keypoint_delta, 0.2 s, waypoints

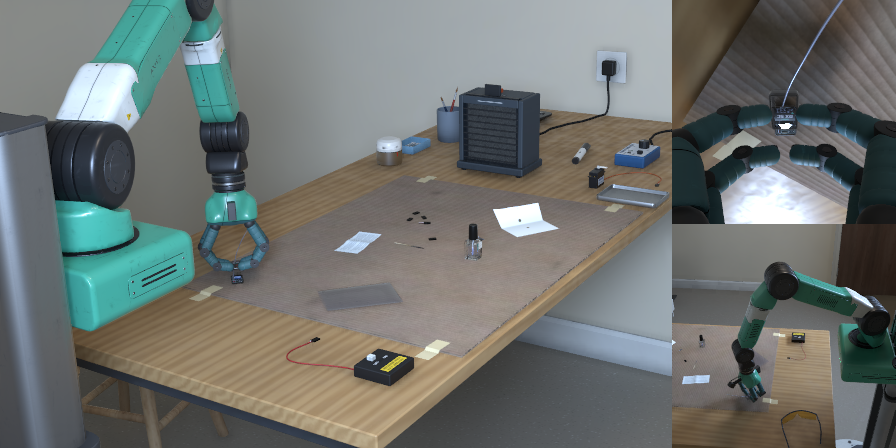R -213 735 1874, 2 99 -13, 99 0 14, 17, tips 18 -16 131, 18 17 130, -18 12 128, -18 -11 128. Camera 752, -1 33 94, 100 4 0

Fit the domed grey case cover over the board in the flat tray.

R502505488514500511485500507t500503498i500494497m500500500r500500500
